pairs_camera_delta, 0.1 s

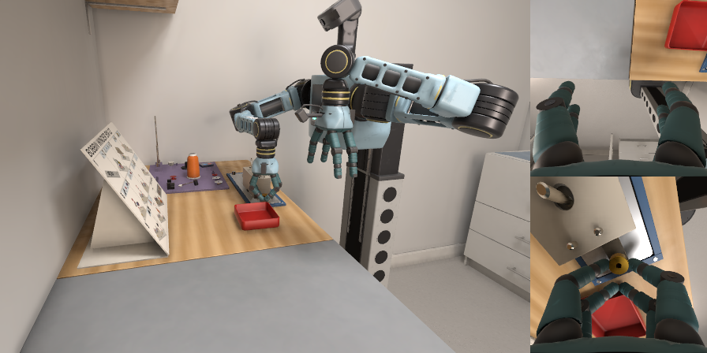R -1 65 1068, -2 96 29, 99 5 -11, 21, tips 18 -18 130, 19 19 130, -19 8 127, -19 -7 127. L 150 -28 749, -2 96 29, -31 -28 91, 112, tips 19 66 131, 19 -66 131, -19 -66 131, -19 66 131. Base. Camera 406, 2 -96 -29

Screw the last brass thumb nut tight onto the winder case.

R: position x=+11 y=+0 z=+2 rotation rx=+0.7 ry=-34.9 rz=-10.4 grip=+6 thumb thumb_x=+0 thumb_y=-3 thumb_z=+0 index index_x=+0 index_y=+2 index_z=+0 middle middle_x=+0 middle_y=+5 middle_z=+1 ring ring_x=+0 ring_y=-4 ring_z=+1 | L: position x=+0 y=+0 z=+0 rotation rx=-0.1 ry=+0.0 rz=+0.0 | base forward=+0 left=+0 turn_left=+0.0
